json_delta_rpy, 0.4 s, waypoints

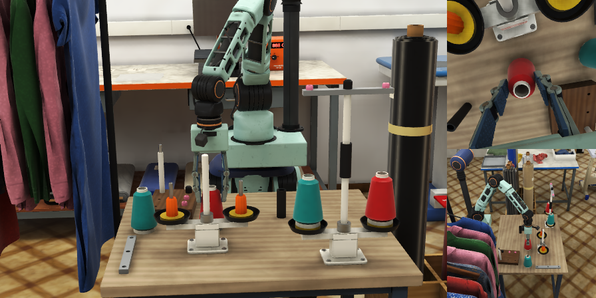R 455 -141 100, 0 0 -100, 0 -100 0, 53. Base. Camera 2078 -131 656, -97 2 -26, 2 100 -2

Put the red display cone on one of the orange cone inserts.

{"arm": {"position": {"x": 34.3, "y": 20.5, "z": 134.3}, "grip": 0.32}, "base": {"forward": -0.1, "left": 0.0, "turn_left": 0.0}}
